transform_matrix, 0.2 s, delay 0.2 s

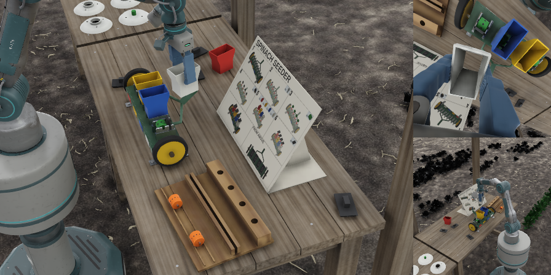R 447 -342 247, 1 1 -100, 12 99 1, 49. Base. Camera -400 -1503 1196, 48 60 -64, 75 -66 -5
matrix: -0.993 0.118 0.007 0.447 0.118 0.993 0.009 -0.342 -0.006 0.009 -1.000 0.247; gripper: 0.049
base: 0.000 0.000 0.000

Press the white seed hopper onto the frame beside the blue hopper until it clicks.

matrix: -0.939 0.344 0.003 0.373 0.344 0.939 0.002 -0.338 -0.002 0.003 -1.000 0.205; gripper: 0.039
